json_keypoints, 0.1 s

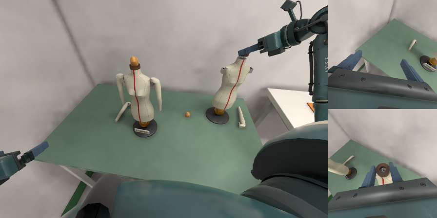R 477 -515 1105, 77 20 -60, 25 -97 0, 37. L 442 314 927, 82 -8 -57, -9 -100 1, 110. Base. Head -21 45. Camera 105 -29 1301, 66 -25 -71, -36 -93 0
{"right": {"points": [384.2, -538.8, 1177.2, 470.1, -487.8, 1104.9, 484.2, -542.7, 1105.1]}, "left": {"points": [343.6, 323.5, 995.2, 436.1, 249.1, 927.9, 447.8, 378.6, 926.4]}, "base": [0.0, 0.0, 0.000], "head": [-0.366, 0.784]}

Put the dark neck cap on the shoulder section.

{"right": {"points": [384.2, -538.8, 1171.2, 471.5, -493.1, 1098.9, 482.8, -537.4, 1099.1]}, "left": {"points": [343.7, 323.5, 995.4, 436.2, 249.1, 928.1, 447.9, 378.6, 926.6]}, "base": [-0.2, -0.2, 0.000]}
